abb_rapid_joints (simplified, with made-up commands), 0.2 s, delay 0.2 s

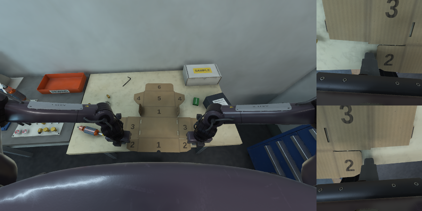R joints 72 49 -117 112 -55 -26 -35, 320 -197 799, 0 0 -100, 4 -100 0, 0. L joints 73 48 -118 112 -54 -25 -35, 324 192 799, 0 0 -100, -6 -100 0, 0. Torso joints 807. Base. Head 0 58. Camera 124 0 1503, 53 0 -85, 0 -100 0
T_ROB_R: MoveAbsJ [71.7,49.1,-117.3,112.4,-54.7,-25.9,-34.5], v10, fine, tool0;
T_ROB_R: g_MoveTo 0.0;
T_ROB_L: MoveAbsJ [72.6,47.7,-118.2,111.8,-54.3,-25.3,-34.7], v10, fine, tool0;
T_ROB_L: g_MoveTo 0.0;
Set_torso [807.2];
Set_base [0.0,0.0,0.0];
Set_head [0.0,58.1];

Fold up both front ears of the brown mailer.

T_ROB_R: MoveAbsJ [70.2,47.4,-117.3,111.5,-53.7,-27.4,-33.9], v40, fine, tool0;
T_ROB_R: g_MoveTo 0.1;
T_ROB_L: MoveAbsJ [71.3,45.3,-118.2,110.6,-54.2,-26.5,-33.8], v50, fine, tool0;
Set_head [-0.1,58.0];
